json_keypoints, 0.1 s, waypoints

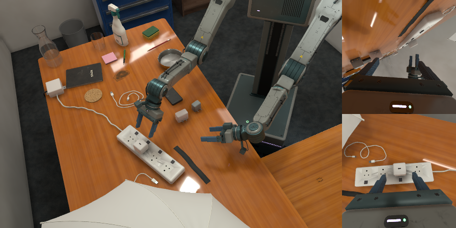R 849 -407 144, 51 -18 -84, -35 -94 -1, 73. L 753 -143 107, 14 -94 -32, 85 -5 53, 110. Camera 1492 95 1282, -53 -30 -79, -38 92 -9
{"right": {"points": [787.1, -385.3, 244.0, 864.8, -364.1, 143.8, 832.9, -450.9, 143.3]}, "left": {"points": [736.3, -30.7, 144.9, 808.5, -146.5, 141.1, 698.4, -139.8, 72.2]}}

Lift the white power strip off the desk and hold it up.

{"right": {"points": [787.5, -385.6, 226.8, 864.7, -364.2, 126.2, 833.0, -451.1, 125.9]}, "left": {"points": [736.4, -30.9, 127.3, 808.6, -146.6, 123.9, 698.8, -140.2, 54.7]}}
